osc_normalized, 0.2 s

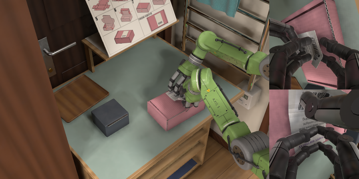R 655 -29 81, 9 58 -81, 10 80 59, 0, tips 19 0 142, 18 9 148, -18 11 149, -18 2 142. L 583 -20 101, 43 -25 -87, -74 44 -50, 13, tips 18 17 146, 18 -12 145, -18 -12 145, -18 16 146. Base. Camera -29 774 1140, 54 -45 -71, -67 -74 -4

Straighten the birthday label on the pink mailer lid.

[0.000, 0.000, 0.000, 0.000, 0.000, 0.000, 1.00, 0.000, -0.006, 0.000, 0.000, 0.006, 0.006, 0.000, 0.006, 0.006, 0.000, -0.006, 0.006, -0.002, 0.001, -0.003, 0.000, -0.002, 0.009, 0.78, 0.000, 0.000, 0.000, 0.000, 0.000, 0.000, 0.000, 0.000, 0.000, 0.000, 0.000, 0.000, 0.000, 0.000, 0.000]
